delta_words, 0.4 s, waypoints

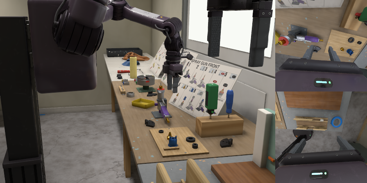R 163 64 489, 0 100 0, 29 0 -96, 110. L 158 325 1274, -1 100 0, 29 0 -96, 52. Base. Camera 505, 0 26 97, 100 1 0

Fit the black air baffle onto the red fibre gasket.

R near 1 tipaway 0 L right 35 down 68 near 121 tipaway 0 B500500500
